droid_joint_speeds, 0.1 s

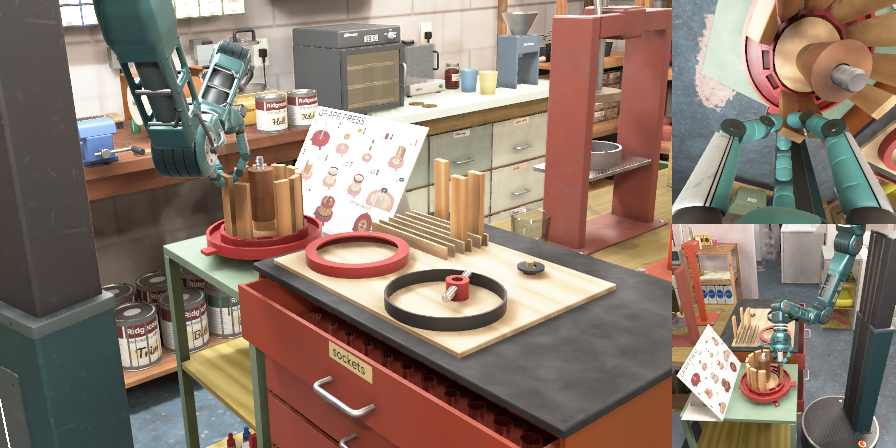R joints -27 20 102 28 -94 140, 440 239 99, -1 -3 -100, -23 -97 4, 9, tips 0 -11 151, 11 7 152, -12 7 152. Torso joints 834. Base. Camera -541 -871 481, 73 61 -32, 63 -77 -4

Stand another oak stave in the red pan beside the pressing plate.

[0.00, -0.02, -0.04, 0.00, 0.05, -0.03, 1.00, 0.000, 0.000, 0.000, 0.000, 0.000, 0.000, 0.000, 0.000, 0.000, 0.000, 0.000, 0.000, 0.00]
